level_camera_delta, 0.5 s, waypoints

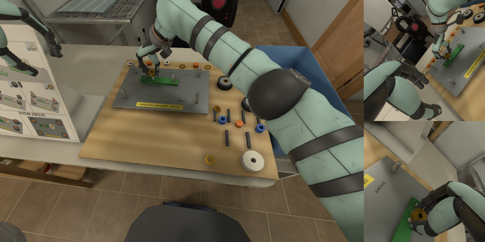R -119 318 397, -1 100 0, -96 0 29, 20, tips 13 20 105, 18 53 105, 4 53 105. L -260 149 227, 0 100 0, -29 0 -96, 42, tips 12 -12 104, 17 -66 105, 3 -67 105. Base. Head 7 42. Camera 392, -3 85 52, 100 4 0

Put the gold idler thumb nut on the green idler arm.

R500508500500500500486t501512497i499492497m500497499 L500500500501499500501t500500500i500501500m500501500 B500500500
